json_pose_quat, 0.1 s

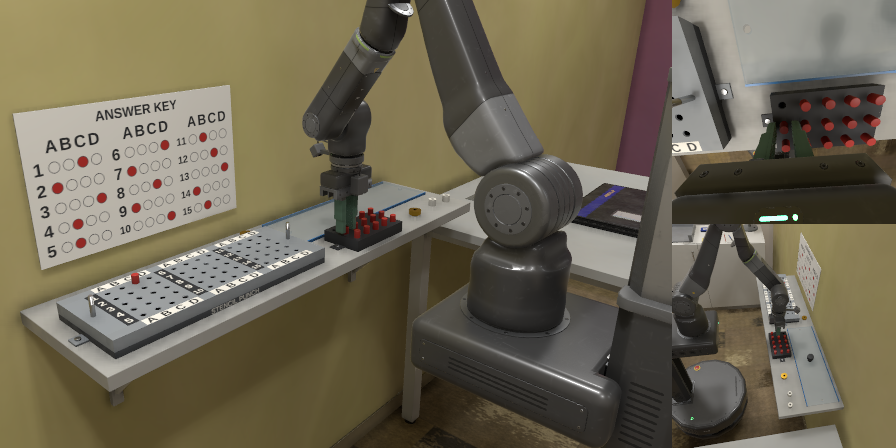R 480 -93 43, 0 0 -100, -1 -100 0, 22. Base. Camera -270 814 498, 61 -71 -36, -76 -65 1
{"arm": {"position": [0.480, -0.093, 0.043], "rotation": [0.001, 1.000, -0.003, -0.001], "gripper": 0.022}, "base": [0.000, 0.000, 0.000]}

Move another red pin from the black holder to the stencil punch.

{"arm": {"position": [0.480, -0.093, 0.041], "rotation": [0.002, 1.000, -0.003, -0.001]}}
